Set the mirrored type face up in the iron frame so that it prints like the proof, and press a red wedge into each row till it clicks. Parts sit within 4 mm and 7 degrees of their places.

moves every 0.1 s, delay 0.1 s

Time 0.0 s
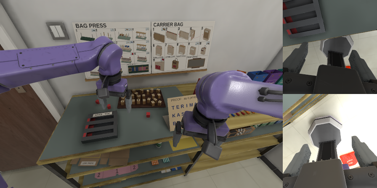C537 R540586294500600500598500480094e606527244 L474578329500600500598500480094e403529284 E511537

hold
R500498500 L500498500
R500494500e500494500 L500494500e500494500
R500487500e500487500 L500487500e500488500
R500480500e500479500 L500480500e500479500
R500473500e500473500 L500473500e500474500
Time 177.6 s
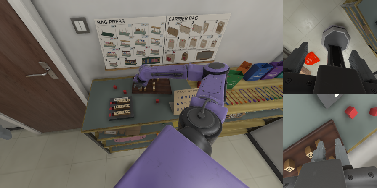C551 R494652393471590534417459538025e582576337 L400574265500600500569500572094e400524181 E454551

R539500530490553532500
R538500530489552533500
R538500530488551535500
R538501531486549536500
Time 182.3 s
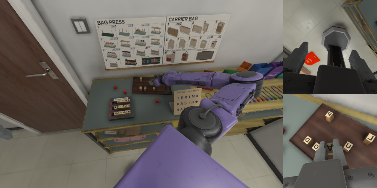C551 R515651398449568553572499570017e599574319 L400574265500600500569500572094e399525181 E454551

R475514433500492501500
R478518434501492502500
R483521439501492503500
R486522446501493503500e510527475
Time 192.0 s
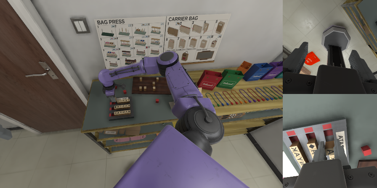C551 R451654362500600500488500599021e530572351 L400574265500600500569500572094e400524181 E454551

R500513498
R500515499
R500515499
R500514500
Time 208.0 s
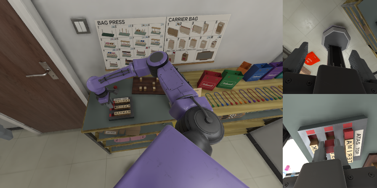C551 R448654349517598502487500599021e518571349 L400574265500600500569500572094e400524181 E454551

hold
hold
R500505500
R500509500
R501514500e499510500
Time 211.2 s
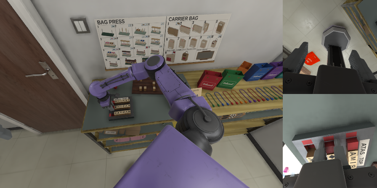C551 R449662349517599502487500599023e516574348 L400574265500600500569500572094e400524181 E454551

hold
hold
R501496501e504501501
R501486500
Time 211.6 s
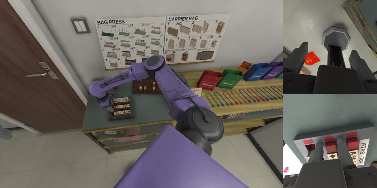C551 R448662349517598502487500599034e516574348 L400574265500600500569500572094e400524181 E454551

R500479506502507502500
R498475515505519504500
R497478528509534507500e511487503
R497483538511546509500
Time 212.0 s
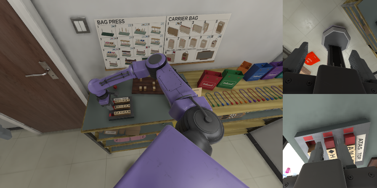C551 R448656351515599503496497600034e518571349 L400574265500600500569500572094e400524181 E454551

R497489546512553511500
R498495550511556513500e511493502
R498499551510558515500e511496502
R498502552509558516500e511500502
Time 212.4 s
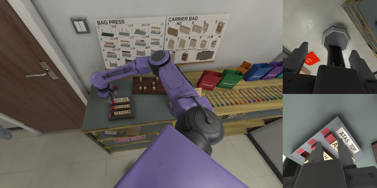C551 R447653364507599509548489587034e521569349 L400574265500600500569500572094e400524181 E454551

R498504552508558517500e507502502
R499506553507558518500e504503502
R499508553506558518500e503506501
R499509553504558520500
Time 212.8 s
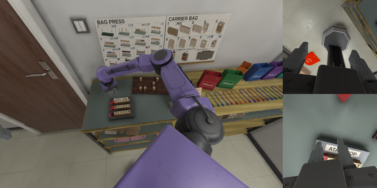C551 R447654380498599516590495543034e523569350 L400574265500600500569500572094e400524181 E454551

R498510552503556520500
R498512549502552520500
R498512543501545518500
R499512536500537515500e495513499 Le500501500
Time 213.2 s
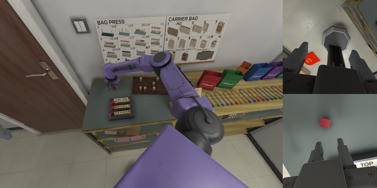C551 R446657395489597523598514487034e522572350 L400574265500600500569500572094e400524181 E454551

R499509526500526511500
R499506515500516507500
hold
hold
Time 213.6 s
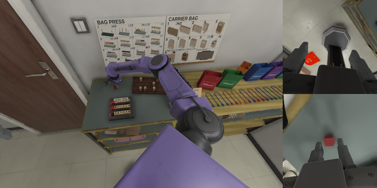C551 R446660403485595526588525460034e521575349 L400574265500600500569500572094e400524181 E454551

hold
hold
R499504502500499500500
R498508504
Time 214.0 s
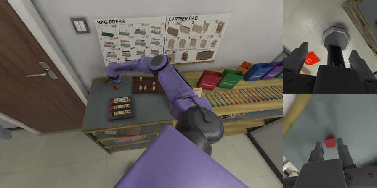C551 R446660404484595527588526459034e521575349 L400574265500600500569500572094e400524181 E454551

R498512505
R497514505
R498513504
R498512503
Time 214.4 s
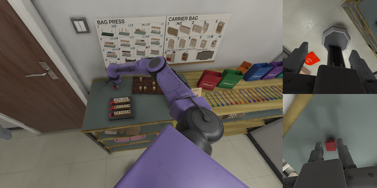C551 R445664405484595526588526460034e518578349 L400574265500600500569500572094e400524181 E454551

R499508502
hold
hold
hold
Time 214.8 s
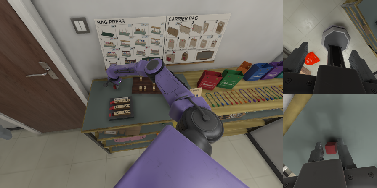C551 R445666406484595526588526460034e517579348 L400574265500600500569500572094e400524181 E454551

hold
R500500500500500500466
hold
hold
hold
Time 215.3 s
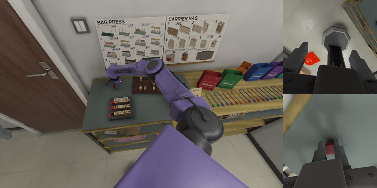C551 R445665406484595526588526460021e517579349 L400574265500600500569500572094e400524181 E454551

R500498497
R501491492
R502484481500493498500
R503478469501481496500e523480507
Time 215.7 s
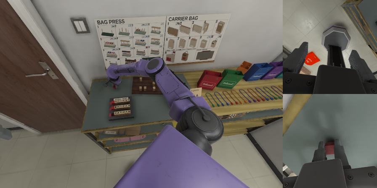C551 R445664404484595526588526461021e519577349 L400574265500600500569500572094e400524181 E454551

R504476456501468492500e527481507
R504477446501456490500
R503477441501448489500
R503479439501443488500
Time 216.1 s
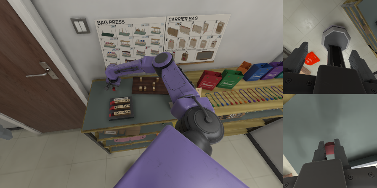C551 R446658390483596522598518496021e527571351 L400574265500600500569500572094e400524181 E454551

R503481438502441489500e521490502
R504483437502440490500e520492501
R504485436502440492500e518496501
R505488436502440493500e514498501
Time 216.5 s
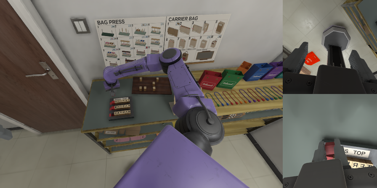C551 R447652371483598514584507554021e534568351 L400574265500600500569500572094e400524181 E454551

R504492436502440494500e511498500
R505496436502440495500e507500500
R504501438502442496500e504503500
R504505443501446497500e503508501
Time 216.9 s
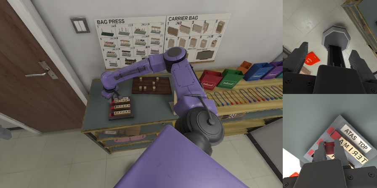C551 R448649352483598505538502593021e536567351 L400573265500600500569500572094e400524181 E454551

R504509451501453499500e501509501
R504511461501462500500
R503509472501472501500
hold
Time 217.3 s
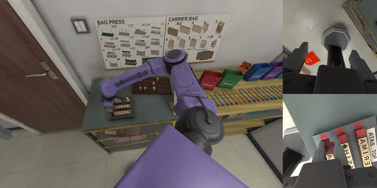C551 R449653339483598499494500600021e537570351 L400574265500600500569500572094e400524181 E454551

R501503491500492500500
R500501497
hold
hold
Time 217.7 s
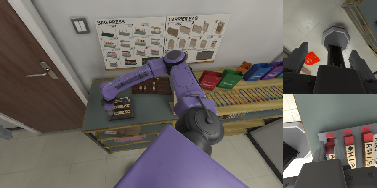C551 R449654337483598498487500599021e536570351 L400574265500600500569500572094e400524181 E454551

R500505500
R500509500
R500514500
R500515500
R500515500
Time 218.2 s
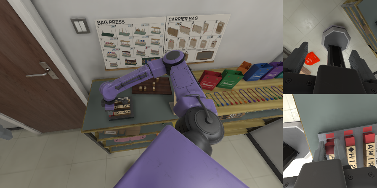C551 R449656337483598498487500599021e535572351 L400574265500600500569500572094e400524181 E454551

R500514500
R500512500
R500510500
R500508500
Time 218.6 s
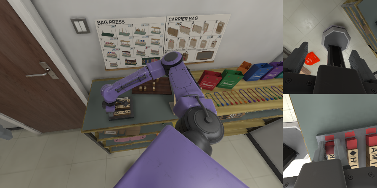C551 R449660337483599498488500599021e534573351 L400574265500600500569500572094e400524181 E454551

R500508500
R500508500
R500508500
R500507500
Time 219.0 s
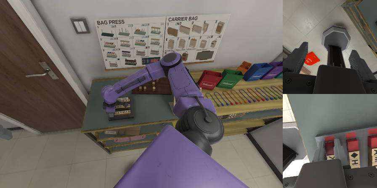C551 R449662337483598498487500599021e534574352 L400574265500600500569500572094e400524181 E454551

R500509500
R500511500e501508500
R500511500
R500511499
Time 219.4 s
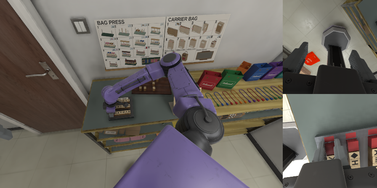C551 R449663338483598498488500599021e533574352 L400574265500600500569500572094e399524181 E454551

hold
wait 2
R500507499
R500504499
R499501499
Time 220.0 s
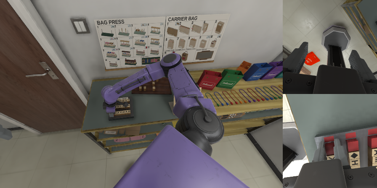C551 R449662338483598498488499599021e534574352 L400574265500600500569500572094e399524182 E454551

R499499499
R499498499
hold
hold
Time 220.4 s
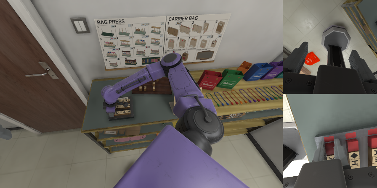C551 R449662337483599498488500599021e534574351 L400574265500600500569500572094e400524181 E454551

hold
R499498499500500501519
hold
hold
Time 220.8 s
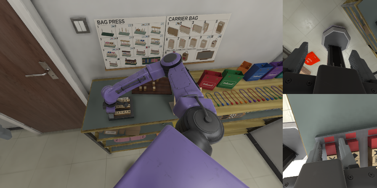C551 R449662337482598498488500599040e534574351 L400574265500600500569500572094e400524181 E454551

hold
R501495500
R501485500
R500475500
R500468500
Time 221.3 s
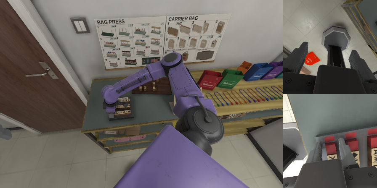C551 R449660337482598498488500599040e535572351 L400574265500600500569500572094e400524181 E454551

R500471500
hold
hold
R500497500
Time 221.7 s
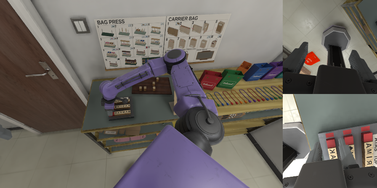C551 R449652337482598498488500599040e537569351 L400574265500600500569500572094e400524181 E454551

hold
hold
R501492500500500497540e498499500
R501484501500500495540
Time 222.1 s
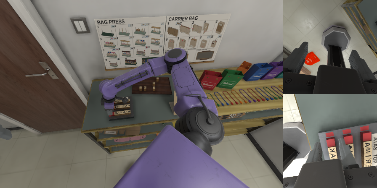C551 R449651337482598498488500599054e537569351 L400574265500600500569500572094e400524181 E454551

R502473502501500492540
R502466503501500490500
R503461503501500489500
R503459504501500489500
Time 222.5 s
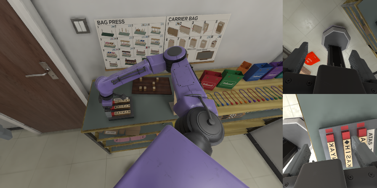C551 R450643338491600499488500599094e534564351 L400574265500600500569500572094e400524181 E454551

R503462503501500491500e492480496
R502468502501500493500e494486497
R502479501e497491498
hold
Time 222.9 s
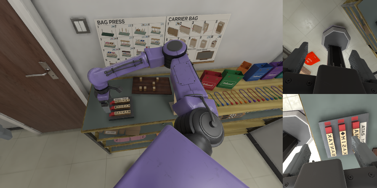C551 R451632339499600500488500599094e532559350 L400574265500600500569500572094e400524181 E454551

hold
hold
hold
hold
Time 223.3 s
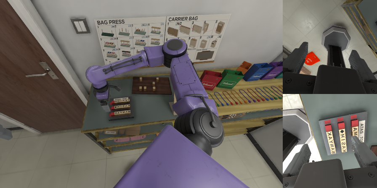C551 R451631339500600500488500599094e532558350 L400574265500600500569500572094e400524181 E454551

hold
hold
hold
hold
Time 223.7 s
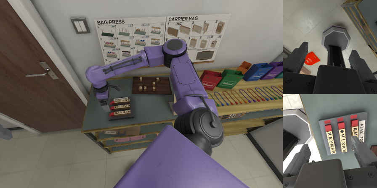C551 R451631339500600500488500599094e532558350 L400574265500600500569500572094e400524181 E454551

hold
hold
hold
hold
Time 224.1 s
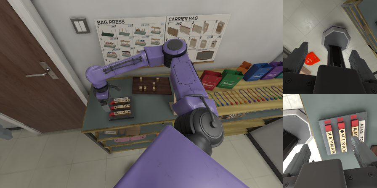C551 R451631339500600500488500599094e532558350 L400574265500600500569500572094e400524181 E454551

done
